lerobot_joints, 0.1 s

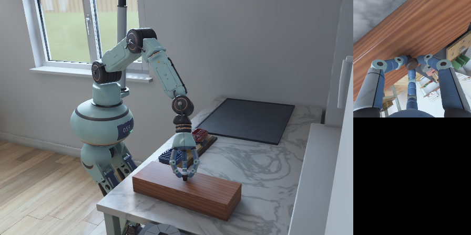R joints 26 49 80 -43 26 77, 570 -382 92, 22 -48 -85, 36 -77 53, 25, tips 0 -20 146, 18 10 146, -18 10 146. Torso joints 282. Base. Camera 984 -1292 700, -40 84 -36, 91 42 -4
{"j1.pos": 25.7, "j2.pos": 49.1, "j3.pos": 80.0, "j4.pos": -43.2, "j5.pos": 25.6, "j6.pos": 76.8, "grip.pos": 17, "thumb_x.pos": 0.0, "thumb_y.pos": -19.8, "thumb_z.pos": 146.4, "index_x.pos": 18.1, "index_y.pos": 10.0, "index_z.pos": 146.3, "middle_x.pos": -18.2, "middle_y.pos": 10.1, "middle_z.pos": 146.3, "t1.pos": 281.6, "forward.pos": 0.0, "left.pos": 0.0, "turn_left.pos": 0.0}

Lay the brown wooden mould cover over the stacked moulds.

{"j1.pos": 25.8, "j2.pos": 48.0, "j3.pos": 80.3, "j4.pos": -42.2, "j5.pos": 26.1, "j6.pos": 75.7, "grip.pos": 5, "thumb_x.pos": 0.0, "thumb_y.pos": 0.2, "thumb_z.pos": 136.4, "index_x.pos": -3.9, "index_y.pos": -3.0, "index_z.pos": 132.3, "middle_x.pos": 3.8, "middle_y.pos": -2.9, "middle_z.pos": 132.3, "t1.pos": 281.7, "forward.pos": 0.0, "left.pos": 0.0, "turn_left.pos": 0.0}
